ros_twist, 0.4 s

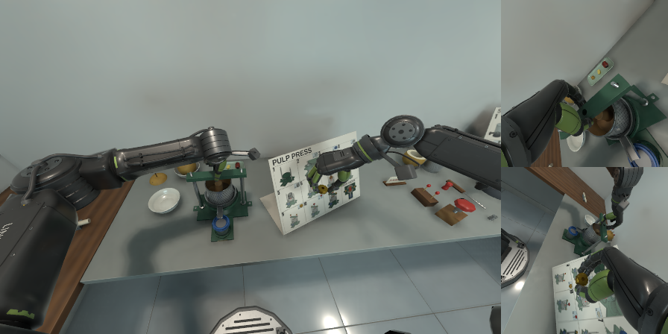R 401 -247 244, 2 0 -100, 26 97 1, 23, tips 15 26 124, 24 63 125, 7 64 125, -10 43 56, -22 42 51. L 531 74 202, 0 21 -98, -100 -1 0, 25, tips 14 -26 124, 16 -66 124, 5 -66 124, -10 -43 56, -22 -42 51. Base. Camera 101 -9 624, 73 -6 -68, -8 -100 0

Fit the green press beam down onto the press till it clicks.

right_twist: {linear: {x: 0.000, y: 0.000, z: 0.000}, angular: {x: 0.00, y: 0.00, z: 0.00}}
right_gripper: {position: 0.008}
right_thumb: {thumb_x: 0.000, thumb_y: 0.000, thumb_z: 0.000}
right_index: {index_x: -0.003, index_y: -0.001, index_z: -0.001}
right_middle: {middle_x: 0.000, middle_y: 0.000, middle_z: 0.000}
right_ring: {ring_x: 0.000, ring_y: 0.000, ring_z: 0.000}
right_little: {little_x: 0.000, little_y: 0.000, little_z: 0.000}
left_twist: {linear: {x: 0.001, y: 0.000, z: 0.013}, angular: {x: 0.00, y: 0.00, z: 0.00}}
left_gripper: {position: 0.010}
left_thumb: {thumb_x: 0.000, thumb_y: 0.000, thumb_z: 0.000}
left_index: {index_x: 0.000, index_y: 0.000, index_z: 0.000}
left_middle: {middle_x: 0.000, middle_y: 0.000, middle_z: 0.000}
left_ring: {ring_x: 0.000, ring_y: 0.000, ring_z: 0.000}
left_little: {little_x: 0.000, little_y: 0.000, little_z: 0.000}
cmd_vel: {linear: {x: 0.000, y: 0.000}, angular: {z: 0.000}}
